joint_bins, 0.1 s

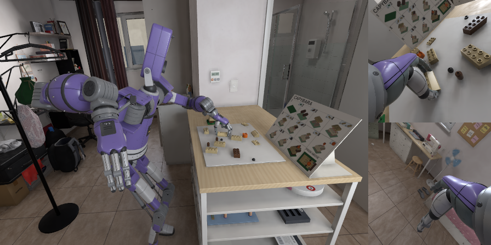R joints 87 142 -52 121 -88 68 -132, 209 -572 266, 0 0 -100, 54 -84 1, 96, tips 15 -12 123, 21 106 124, 4 106 125, -13 107 122. L joints 68 53 -51 127 37 -83 54, 477 166 24, 0 0 -100, -99 11 0, 58, tips 15 -12 124, 24 -85 125, 6 -85 125, -10 -41 64. Torso joints 435. Base. Camera 457 -927 553, -19 91 -38, 98 18 -6

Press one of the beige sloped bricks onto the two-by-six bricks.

128 128 128 128 128 128 128 255 128 128 128 128 128 128 128 128 128 128 128 128 129 128 129 129 129 127 128 114 128 127 128 128 130 128 128 130 128 128 128 126 128 128 128 128
